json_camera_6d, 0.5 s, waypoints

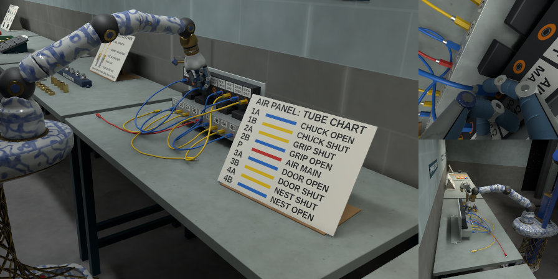R -32 -216 1731, 23 83 51, 78 -47 42, 19, tips 0 28 101, 5 -3 139, -18 -1 146. Base. Camera 609, 2 -93 -36
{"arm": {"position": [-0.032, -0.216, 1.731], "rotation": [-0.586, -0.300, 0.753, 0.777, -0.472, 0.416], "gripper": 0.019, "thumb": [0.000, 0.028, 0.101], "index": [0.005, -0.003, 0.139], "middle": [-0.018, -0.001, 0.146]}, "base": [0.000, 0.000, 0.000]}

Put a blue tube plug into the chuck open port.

{"arm": {"position": [-0.030, -0.216, 1.731], "rotation": [-0.585, -0.299, 0.754, 0.755, -0.539, 0.372], "gripper": 0.002, "thumb": [0.000, 0.027, 0.096], "index": [-0.011, 0.000, 0.131], "middle": [0.004, -0.002, 0.136]}, "base": [0.000, 0.000, 0.000]}
